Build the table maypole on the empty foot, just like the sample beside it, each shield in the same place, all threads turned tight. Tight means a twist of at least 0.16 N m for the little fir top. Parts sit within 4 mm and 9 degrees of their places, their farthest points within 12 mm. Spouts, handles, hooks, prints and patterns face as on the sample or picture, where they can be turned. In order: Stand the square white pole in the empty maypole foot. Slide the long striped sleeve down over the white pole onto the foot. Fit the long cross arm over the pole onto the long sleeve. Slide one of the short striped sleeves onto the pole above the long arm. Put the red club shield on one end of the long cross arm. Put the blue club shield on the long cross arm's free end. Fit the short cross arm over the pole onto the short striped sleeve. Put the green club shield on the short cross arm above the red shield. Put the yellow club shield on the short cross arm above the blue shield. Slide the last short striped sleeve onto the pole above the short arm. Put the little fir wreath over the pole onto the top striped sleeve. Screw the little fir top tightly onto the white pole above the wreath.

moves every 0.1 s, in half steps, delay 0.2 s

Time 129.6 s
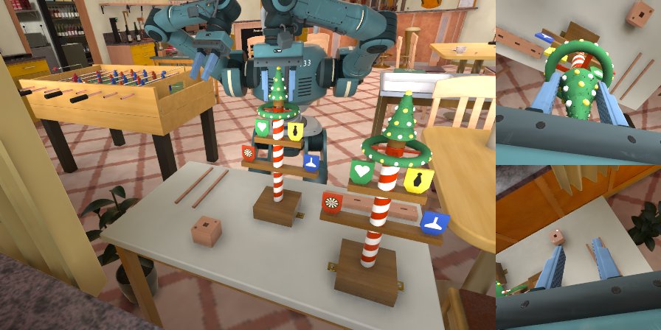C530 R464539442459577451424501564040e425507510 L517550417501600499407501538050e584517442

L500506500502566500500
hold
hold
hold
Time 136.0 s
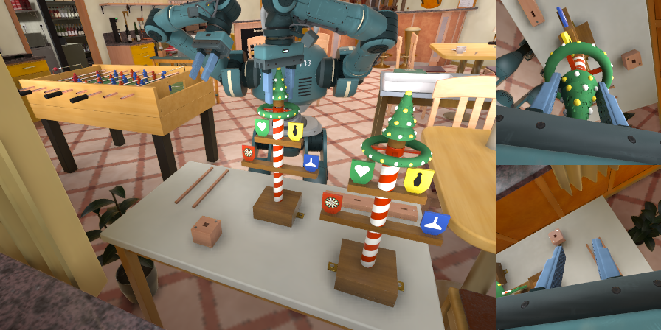C530 R464540442459577451424501564040e425507510 L517551417501600499405501470050e584518441

L498506500500612500500
L500506500502612500500e499512494
L500506500502612500500
L500506500502606500500
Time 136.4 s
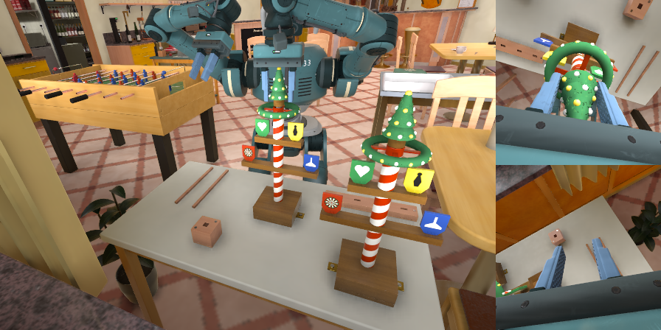C530 R464539442459577451424501564040e425507510 L517551417501600499413501549050e584519441

L500506500502568500500
hold
hold
hold
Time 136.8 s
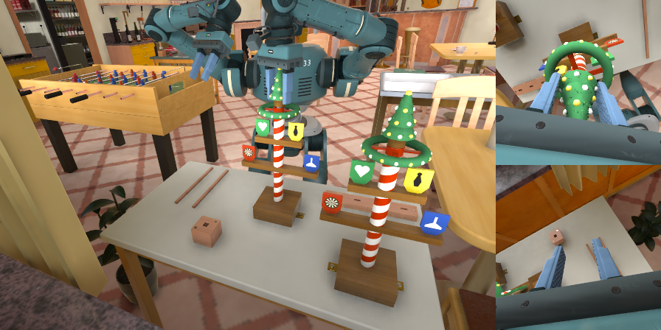C530 R464540442459577451423501564040e425507510 L517551417501600499447501585050e584521440

L500500500500500500500
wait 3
L500504500500494500510
L500506500502482500508
L500506500502446500500
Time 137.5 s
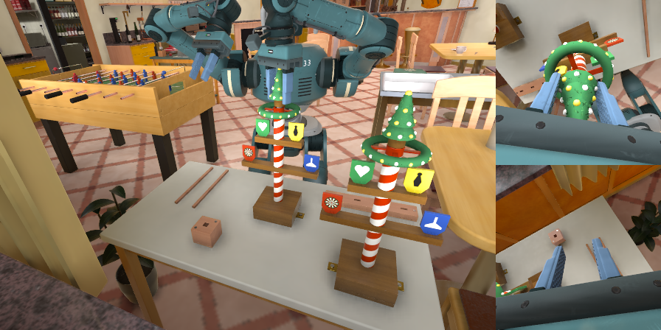C530 R464539442459577451424501564040e425507510 L517551417501600499446501584050e584520440

L498502500500410500500e503480510
L498498502498392500500e504468516
L500498500498388500500
L500498500500388500500
